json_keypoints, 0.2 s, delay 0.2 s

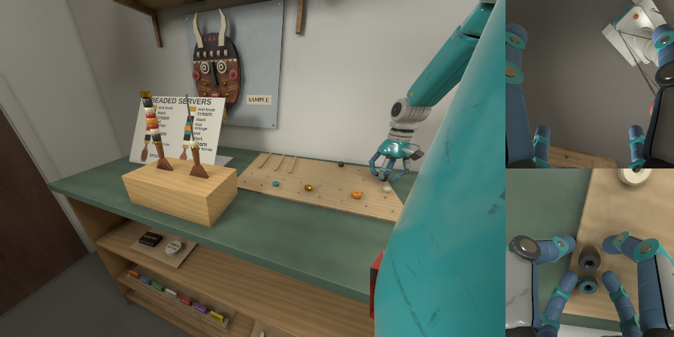R 135 -756 829, 0 1 -100, 99 -17 0, 39, tips 0 -27 123, 25 0 123, 0 26 123, -26 0 123. L 454 160 1274, 0 0 -100, 0 -100 0, 126, tips 0 73 123, 73 0 123, 0 -73 123, -73 0 123. Base. Head -49 26. Camera 137 -69 1103, 59 -68 -44, -75 -66 0
{"right": {"points": [134.4, -756.7, 949.0, 105.6, -750.5, 829.0, 163.8, -760.6, 829.0], "thumb": [0.0, -26.6, 122.9], "index": [24.7, 0.0, 123.4], "middle": [0.0, 25.9, 123.1], "ring": [-25.9, 0.0, 123.1]}, "left": {"points": [454.0, 160.6, 1393.9, 453.9, 87.3, 1274.1, 454.5, 233.4, 1273.7], "thumb": [0.0, 72.7, 123.1], "index": [72.8, 0.0, 123.1], "middle": [0.0, -72.8, 123.1], "ring": [-72.8, 0.0, 123.1]}, "base": [0.0, 0.0, 0.000], "head": [-0.849, 0.451]}

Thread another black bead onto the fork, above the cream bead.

{"right": {"points": [134.7, -756.3, 940.6, 112.4, -751.6, 820.6, 158.0, -759.3, 820.7], "thumb": [0.0, -20.3, 122.9], "index": [15.5, 0.0, 123.5], "middle": [0.0, 18.3, 123.1], "ring": [-18.2, 0.0, 123.2]}, "left": {"points": [453.9, 160.7, 1393.9, 453.8, 87.4, 1274.1, 454.4, 233.5, 1273.8]}, "base": [0.1, 0.0, 0.000]}
